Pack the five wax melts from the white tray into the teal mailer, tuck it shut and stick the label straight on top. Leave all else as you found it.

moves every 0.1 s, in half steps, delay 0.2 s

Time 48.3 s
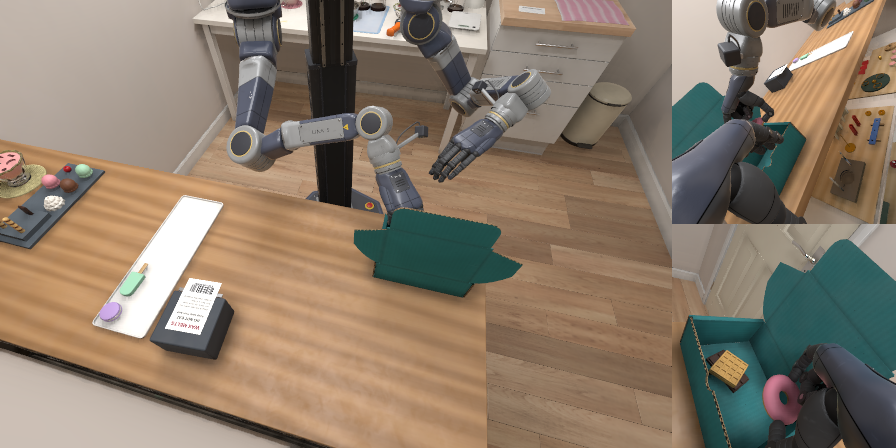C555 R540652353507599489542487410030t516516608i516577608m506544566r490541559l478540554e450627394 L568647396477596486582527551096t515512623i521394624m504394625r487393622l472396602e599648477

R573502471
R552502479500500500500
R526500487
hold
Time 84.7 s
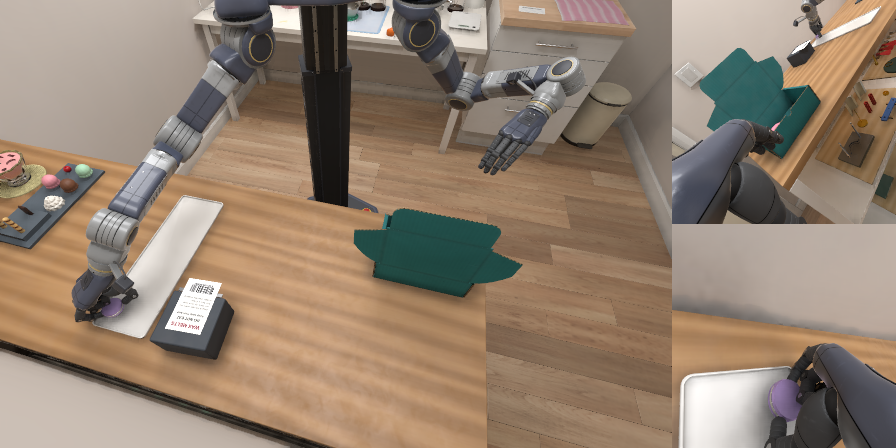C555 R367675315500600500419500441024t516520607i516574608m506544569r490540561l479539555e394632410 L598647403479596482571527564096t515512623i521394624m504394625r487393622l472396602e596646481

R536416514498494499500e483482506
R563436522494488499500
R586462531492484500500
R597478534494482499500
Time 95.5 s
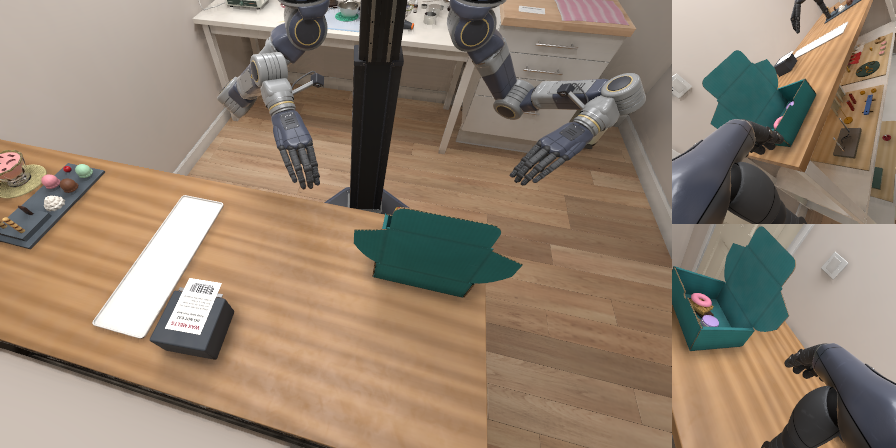C555 R480637389509597476534474410096t515488623i521606624m504607625r488607622l472604602e428641475 L620647390475596488586527544096t515512623i521394624m504394625r487393622l472396602e641646464

B491550459
B492542466
B494533473
B496523481
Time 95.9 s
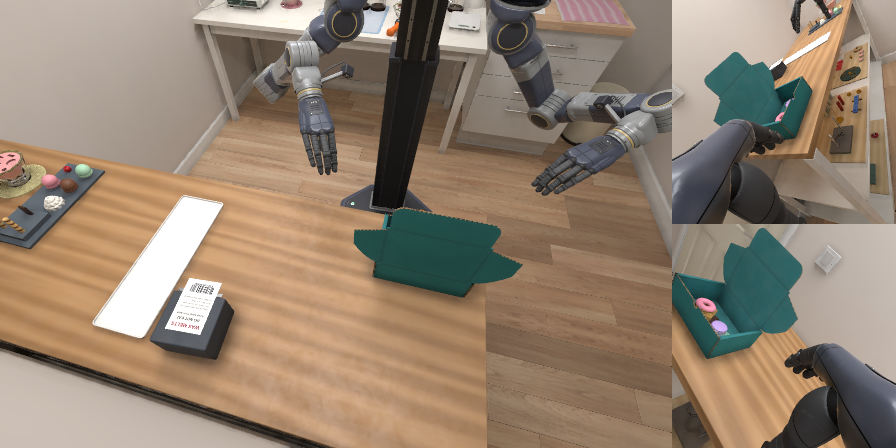C555 R492637398506597475521474406096t515488623i521606624m504607625r488607622l472604602e450641491 L631648381474596491591528532096t515512623i521394624m504394625r487393622l472396602e659646453

B498512490
hold
hold
hold
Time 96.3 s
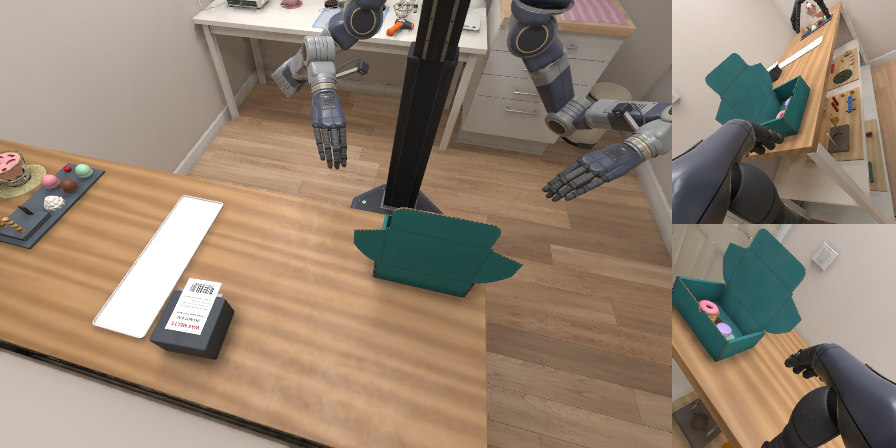C555 R496637401504597475517474405096t515488623i521606624m504607625r488607622l472604602e457641495 L634648377473596493592528527096t515512623i521394624m504394625r487393622l472396602e664646448

hold
hold
hold
hold
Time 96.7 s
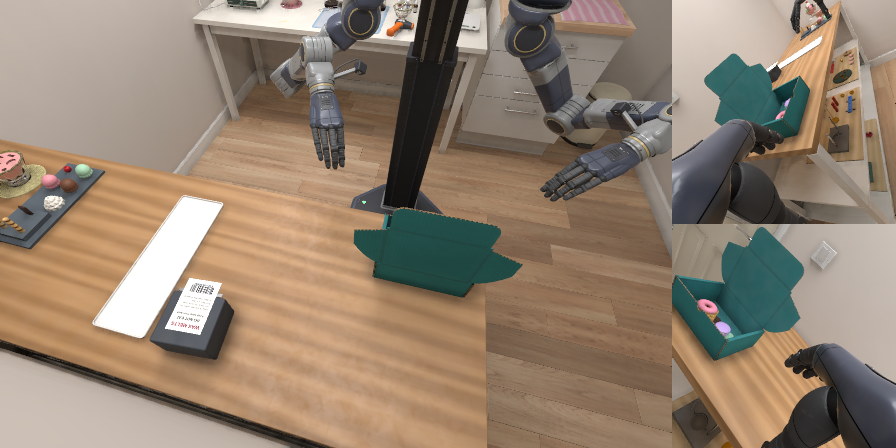C555 R495637402505597475517474405096t515488623i521606624m504607625r488607622l472604602e456641494 L633647378474596492592527527096t515512623i521394624m504394625r487393622l472396602e664646449

hold
R500496487501502494500t500504501i500492501m500496500r500496500l500498502 L486492486505492503500t500496501i500504501m500504500r500504500l500503502
R500490469504506489500t500512501i500483501m500488500r500488500l500492504 L472484466512486505500t500489501i500512501m500512500r500512500l500509505
R502488452505508483500i500485501m500488500r500488500 L460478448516480507500i500513501m500512500r500512500
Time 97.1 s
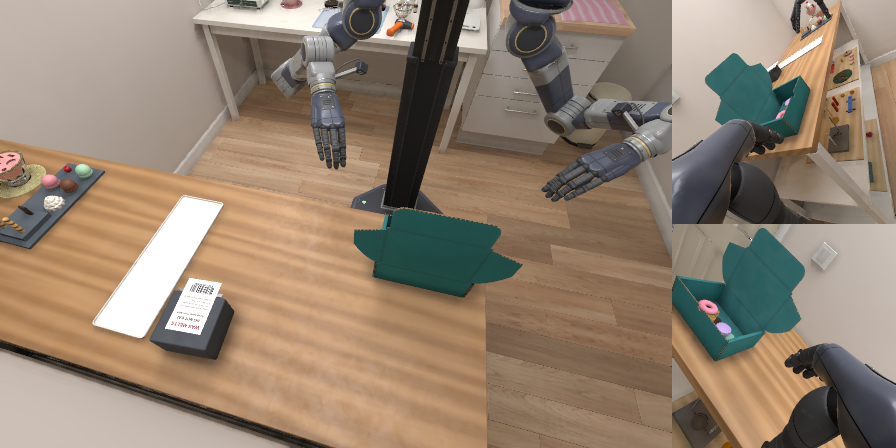C555 R495637401505597475516474405096t515488623i521606624m504606625r488607622l472604602e456640493 L633647377473596493592528528096t515512623i521394624m504394625r487393622l472396602e664646448

R502486439505508481500t500513500i500487500m500488500r500488500l500490504 L449474438520474509500t500487500i500512500m500512500r500512500l501509504
R502482433505510478500t500512500i500487500m500488500r500488500l500487502 L448472437520472509500t500488500i500511500m500512500r500512500l501510503
R504480432507512476500t500513500i500488500m500488500r500488500l500487501e488476435 L448470437520470509500t500487500i500511500m500512500r500512500l501510502e502474449
R502482433507512477500t500514500i500488500m500488500r500488500l500490500e492474437 L448470437522470511500t500486500i500511500m500512500r500512500l500512501
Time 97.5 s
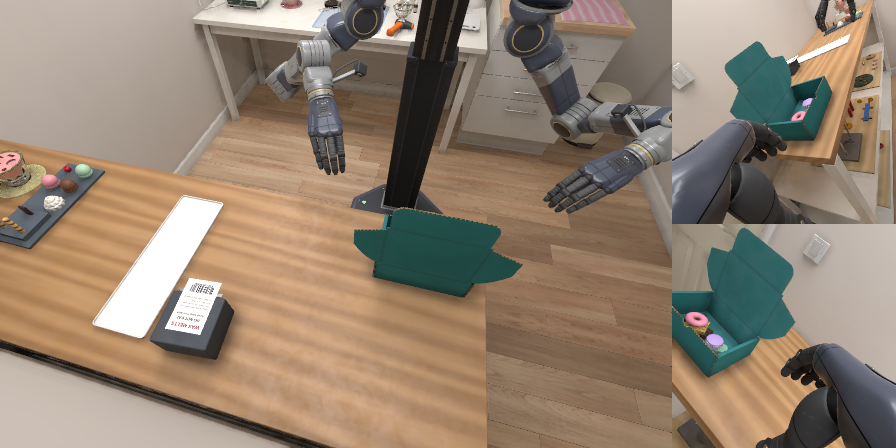C555 R496635389516596478508477403072t515502624i521587625m504592625r488592622l473590609e453637479 L623642365468595501584528547074t515498624i521410626m504408625r488408622l472406608e665642437

R501482432507510477500t500512500i500488500m500488500r500488500l499490500e497480443 L445472436522472511500t500488500i500511500m500512500r500512500l500512500
R503482431504510476500t500510500i500493500m500488500r500488500l500490500e504480442 L447472435522472511500t500490500i500512500m500512500r500512500l500512500
R503482431504512476500t500509500i500495500m500489500r500490500l500496500 L447472435520470509500t500491500i500508500m500511500r500511500l500510500
R503482431507512476500t500502500m500499500l500497500 L448472437520470509500t500493500i500506500m500505500r500505500l500505500
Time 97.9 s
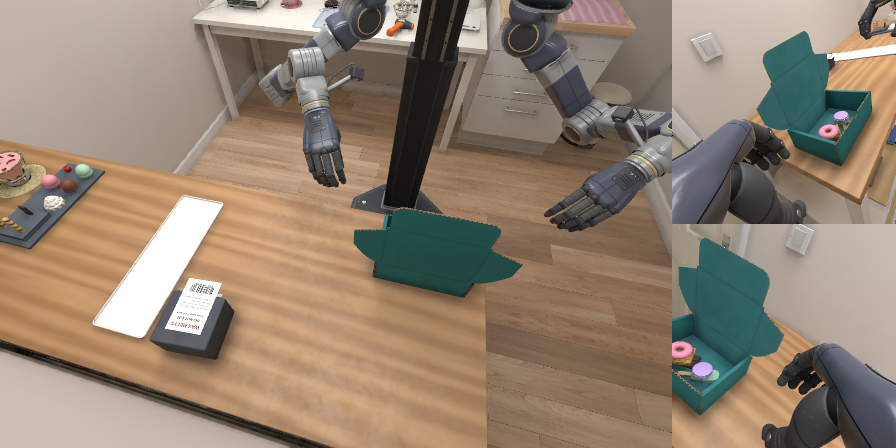C555 R498631374532593482496483402041t515518624i521571625m504577625r488576622l472575610e452631466 L611636350459591510569524568043t515482624i521424626m504424625r488423622l473422609e664635424

R503482431507512477500t501513497i500490498m500497499r500497500 L448472437522470511500t500497500i500503500m500503500r500503500l500503500
R501484432507512477500t500503500i500499500m500498500l500498500 L448472437522470511500t500501500
R502484433505512478500t500511498i500495499m500495499 L448470437520472509500t500494499i500505499m500503499e474460446
R502482436505512478500t499497501i500504501m500498500 L448472437520472509500t500498500i500501500m500501500e473458448
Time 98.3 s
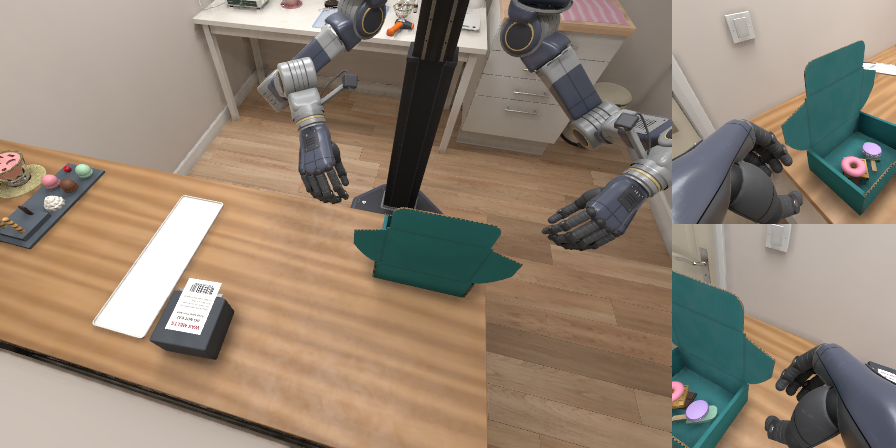C555 R499627358547587484485490402025t516528623i521564624m504570625r488568622l472571610e455627453 L600630336450585515551515585028t515475624i521432626m504432625r488431622l473429609e659628412

R503484443504510479500 L449474441520472509500t500494499i500503499m500502500e468460451
R502488455503508485500 L459478453516476507500t500501500i500498500m500499500
R502492470502506490500 L471482467511482507500
R501494486501504494500 L485490484505490503500m500499500
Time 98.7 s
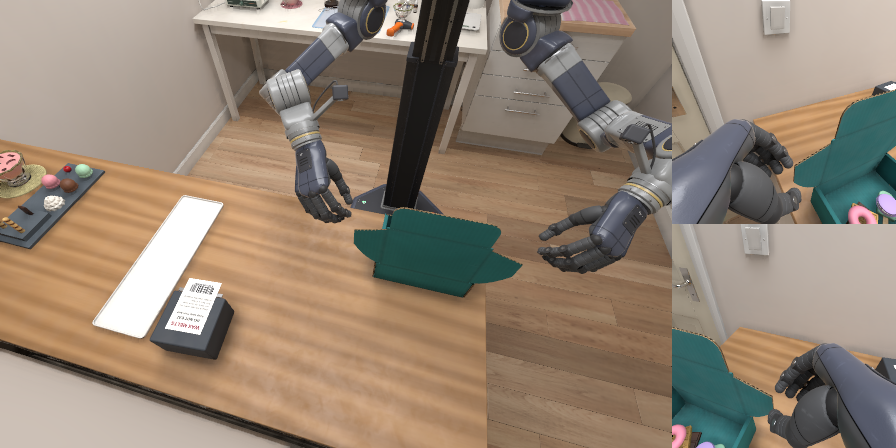C555 R500623344560579484476498403024t515528624i521566625m504567625r488568622l472570609e459622444 L588624321441579517531503595022t515471624i521435625m504433625r488432622l473430609e653620402

hold
hold
hold
hold
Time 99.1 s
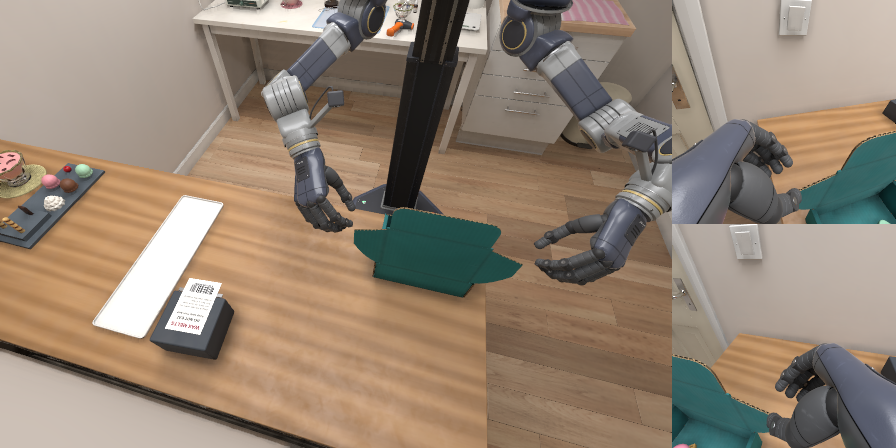C555 R501622340562577484474500403026t515527624i521567625m504567625r488568622l472570609e460622442 L585622318438577516525500597025t515473624i521433625m504432625r488432622l473430609e651618400

hold
hold
L503498503
hold
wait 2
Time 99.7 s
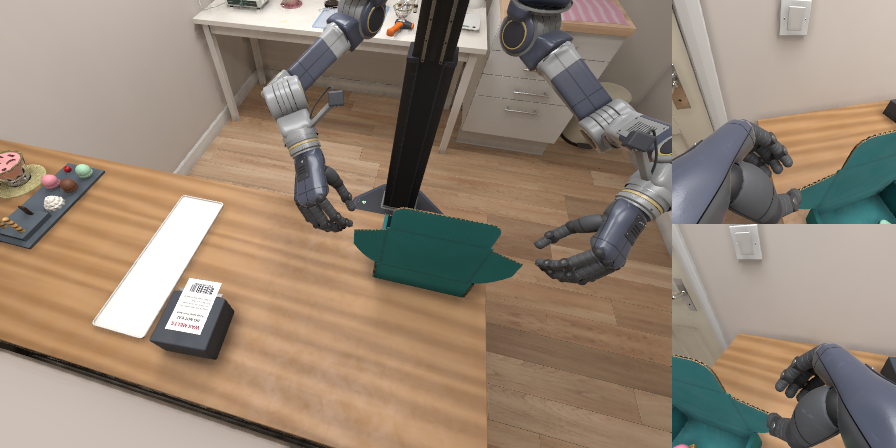C555 R501623340562577483474500403026t515527624i521567625m504567625r488568622l472570609e460622442 L586622318438577516525500597025t515473624i521433625m504432625r488432622l473430609e651618400

R513516500 L485516507
R527532496e510512497 L470532511
R538542492e515516496 L462542513
R541546493e517520496 L460546514
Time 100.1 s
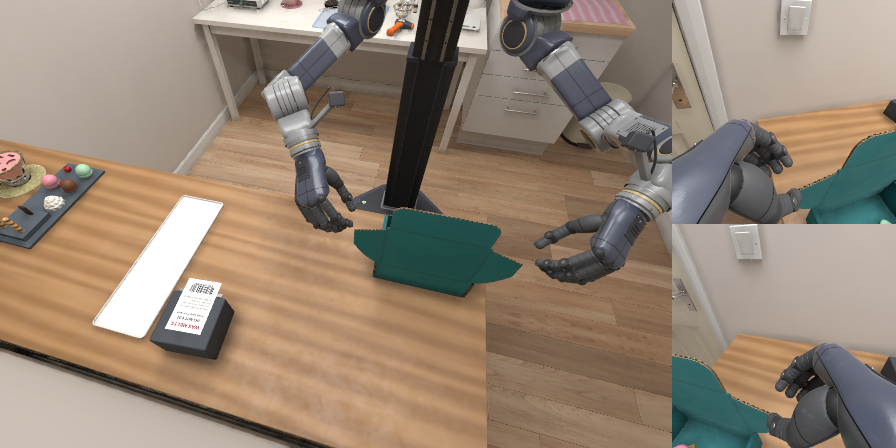C555 R503625340562577483474500403026t515527624i521567625m504567625r488568622l472570609e461623442 L584625319438577516525500597025t515473624i521433625m504432625r488432622l473430609e650621401

R535542495 L465542514
R526530497 L473532512
R514516499 L485516507
hold
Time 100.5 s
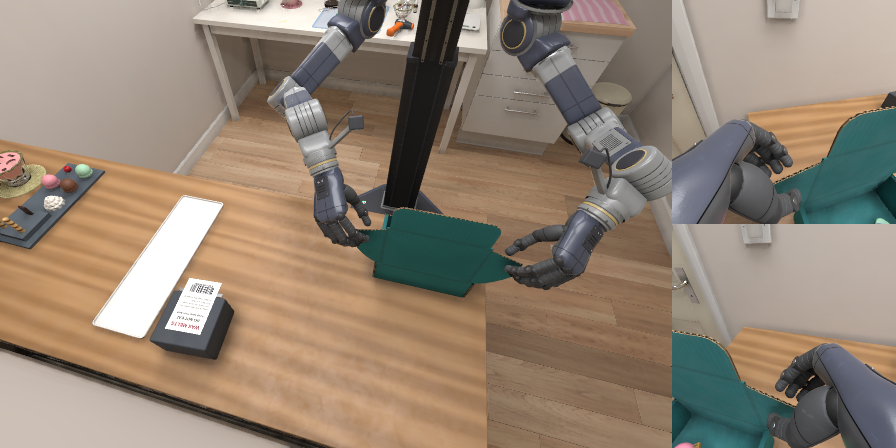C555 R510634338562577483474500403026t515527624i521567625m504567625r488568622l472570609e464627442 L576634321438577516525500597025t515473624i521433625m504432625r488432622l473430609e648626402

hold
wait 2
R500498503500498500500
L500496503
hold
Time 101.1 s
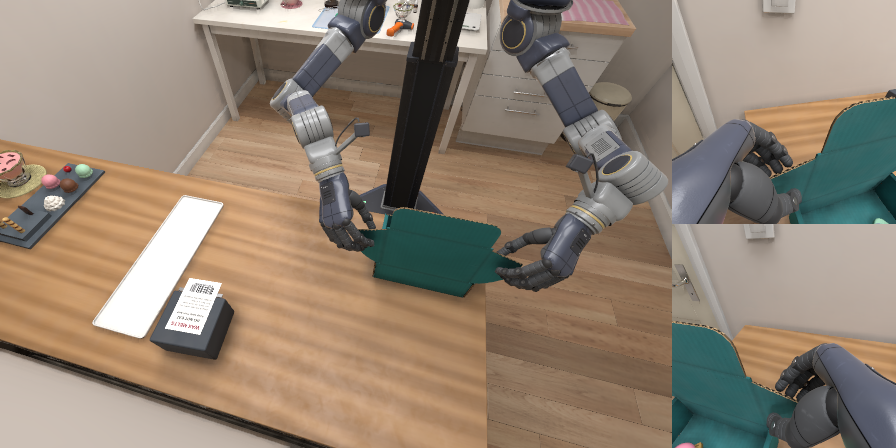C555 R512636338562577484474500403026t515527624i521567625m504567625r488568622l472570609e465628442 L575636321438577516525500597025t515473624i521433625m504432625r488432622l473430609e648627403

hold
hold
Rt500504500i500495500m500496500r500495500l500495500 Lt500496500i500504500m500505500r500505500l500505500
hold
Ri500495500m500496500r500495500l500494500 Li500504500m500505500r500505500l500505500
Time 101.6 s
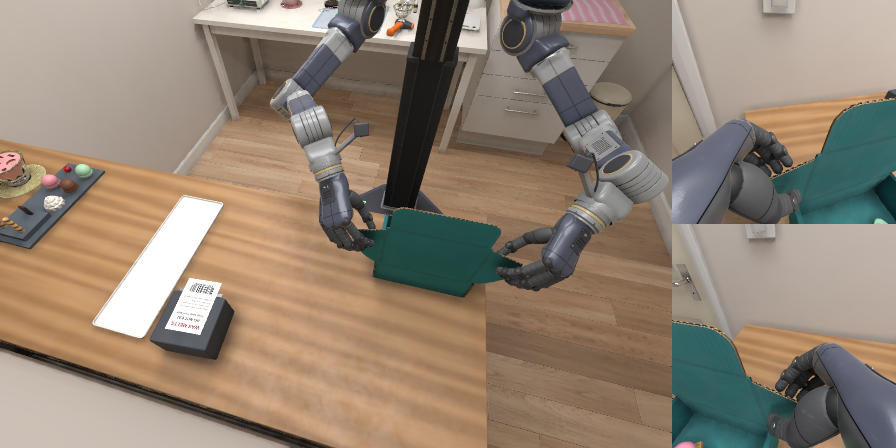C555 R512636338562577484475500403025t515527624i521566625m504567625r488567622l472569610e465628442 L575636321438577516525500597024t515473624i521433625m504433625r488433622l473431609e648627402

Rt500503500i500495500m500496500r500495500l500494500 Lt500497500i500504500m500505500r500505500l500505500
Rt500503500i500495500m500496500r500495500l500494500 Lt500497500i500504500m500505500r500505500l500505500
Ri500495500m500496500r500495500l500494500 Li500504500m500505500r500505500l500505500
Rt500503500i500495500m500496500r500495500l500494500 Lt500497500i500504500m500505500r500505500l500505500
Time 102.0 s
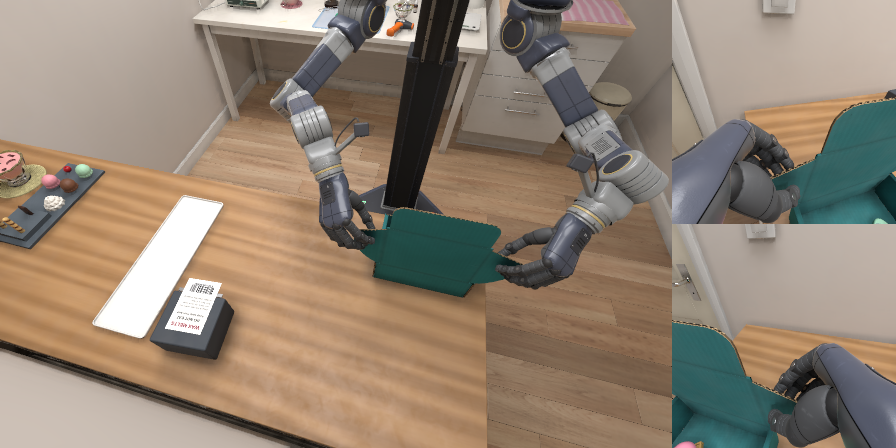C555 R512636338562577484475500403014t515532624i521559626m504561625r488560622l472561610e465628442 L575636321438577516525500597013t515468624i521439625m504440625r488440622l472438609e648627402

Rt500503500i500495500m500496500r500495500l501494500 Lt500497500i500504500m500505500r500505500l500505500
Rt500504501i500494500m500496501r500495500l501495500 Lt500497500i500505500m500505500r500505500l500505500
Rt500504500m500496500r500495500 Lt500496500i500505500m500505500r500505500l500505500
Rt500504500m500495500 Li500505500
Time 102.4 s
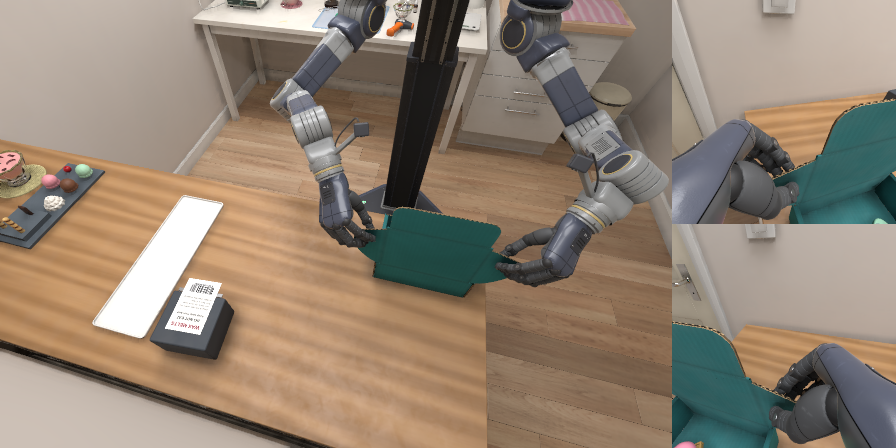C555 R512636338562577484475500403005t515535624i521554626m504556625r488554622l473554610e465628442 L575636321438577516525500597005t515465624i521444625m504446625r488446622l472444609e648627402

Rm500497500r500497500 Lt500499500i500501500m500501500r500505500l500504500
Rt501514495i500491496m500498498r500498499l500496500 Lt501487495i500505497m500503497
Rt503526488i499485493m500495496r500496498 Lt503475489i499511494m500507496r501504498
Rt505535482i498480490m501493495r501495497 Lt504467483i499515492m501509495r501506497
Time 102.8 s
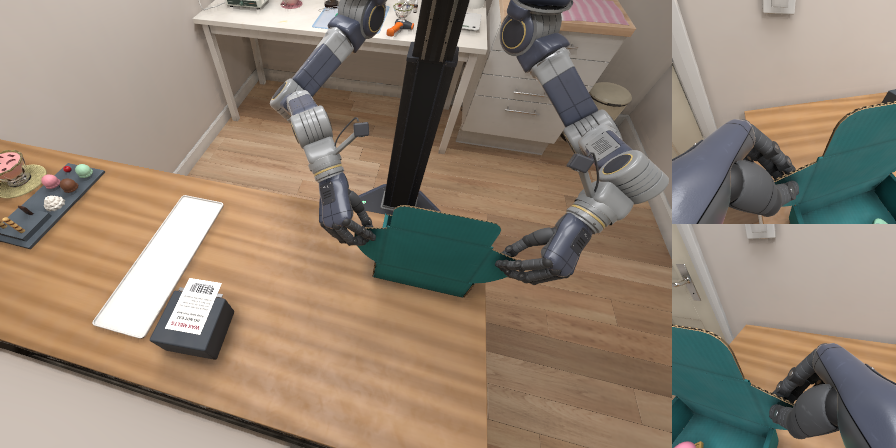C555 R511636338562577484475500403000t515537625i521552626m504552625r487551622l473552610e465628442 L575636321438577516525500597000t515464624i521448625m504448625r487450623l472449609e648627402

Rt504532483 Lt504469484
R501498504499506498500 L501498504500496500500i498516493r501505498l501501500
R504498507499514498500i497479490m500493497 L501496507500488500500m500509496
R503498510500522500500t504531484 L502498512500478500500
